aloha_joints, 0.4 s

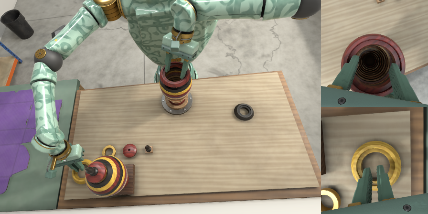R joints 89 50 -90 62 109 -74 23, 637 -424 916, 31 6 -95, 17 -99 0, 10. L joints 124 20 -92 129 115 -88 104, 355 -10 1101, 35 -23 -91, -57 -82 -1, 53. Torso joints 316. Base. Camera 771 -21 1679, -43 -8 -90, 5 99 -11
[2.167, 0.341, -1.602, 2.259, 2.012, -1.543, 1.818, 0.48, 1.552, 0.881, -1.576, 1.079, 1.895, -1.290, 0.395, 0.09, 0.316, 0.000, 0.000, 0.000]

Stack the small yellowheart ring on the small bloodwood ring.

[2.155, 0.340, -1.609, 2.262, 1.995, -1.539, 1.818, 0.50, 1.538, 0.865, -1.575, 1.056, 1.885, -1.272, 0.391, 0.09, 0.316, 0.000, 0.000, 0.000]
